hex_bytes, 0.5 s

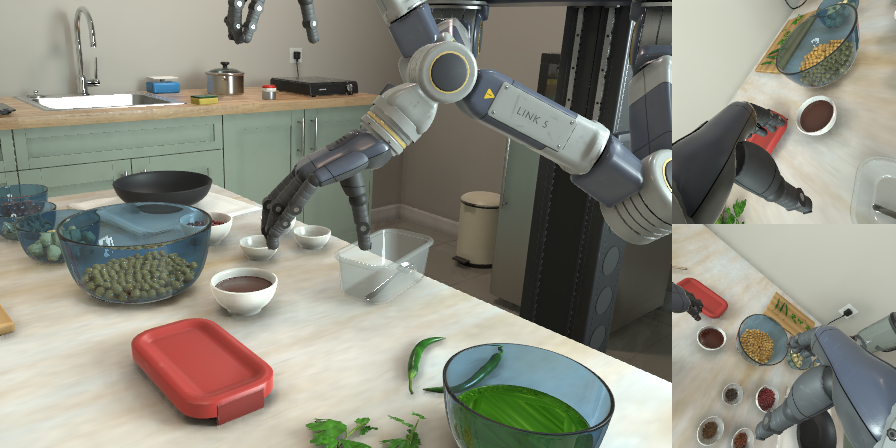R -80 9 915, 0 100 0, -78 0 -62, 96, tips 15 -12 123, 21 106 124, 4 106 125, -13 107 122, -28 104 102. L -15 238 692, -9 99 -4, 98 10 14, 96, tips 15 10 124, 21 -101 126, 4 -102 125, -13 -102 122, -28 -102 104. Camera 350, 1 30 95, 100 -3 0

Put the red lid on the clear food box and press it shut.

80080080080080080000080080080080080080080080080080080080080080080055454099388C7B33A50718027C381380080480D800800800800800800800800800
